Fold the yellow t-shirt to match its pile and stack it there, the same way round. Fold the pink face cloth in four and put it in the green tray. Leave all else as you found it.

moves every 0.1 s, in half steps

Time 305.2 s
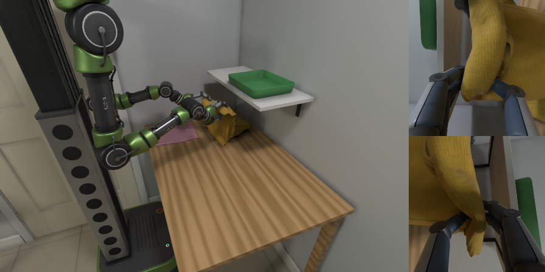C532 R523609495564503577502400502004t500487645i512509647m488508647e420604400 L505612523600503507497600500005t500510643i512488645m488489645e364601508

R503510547507482495500 L487510534500482491500
R506510548507484495500 L487510534502484490500
R508508549507486495500 L487508536502486490500
R512508547507490495500 L489508535502490490500
R516506546507494495500 L492506536500494491500
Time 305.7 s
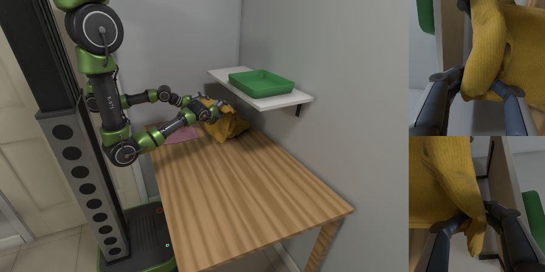C532 R524611505555496583498400497004t500487645i512509647m488508647e426605405 L502614530598496518504600501005t500510643i512488645m488489645e362600507

R519506544507498495500 L501506537501496493500
R525504542507500495500 L512506536501498493500
R528504540505500496500 L522504536501500493500
R533504536505500498500 L529504535501500493500
R532502534 L533500536
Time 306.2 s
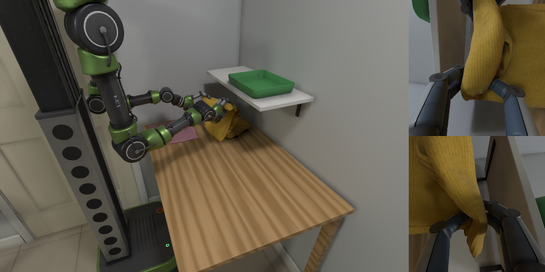C532 R529612514554491584495400493004t500488645i512509647m488508647e433605410 L505615538598491519509600502005t500510643i512488645m488489645e366601504

R533502529504500498500 L536502532500500496500
R533500529503500497500 L538500531
R532500528 L536502532500500496500
R533502529 L536502532
R533502529502500499500 L536502532
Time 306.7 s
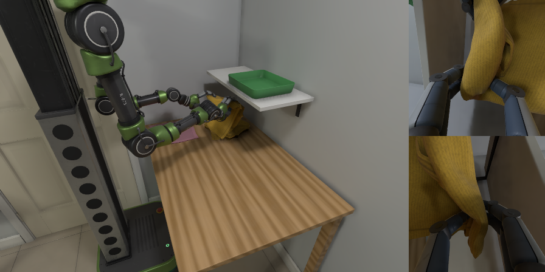C532 R536613521554488583494401490004t500488645i512509647m488508647e440604416 L513616545597488519512599502005t500510643i512488646m488489645e375603505

R532504532 L536502532
R532504534 L534504533
R532504534 L535504535
R534506533 L533506536
R534508533 L535508535
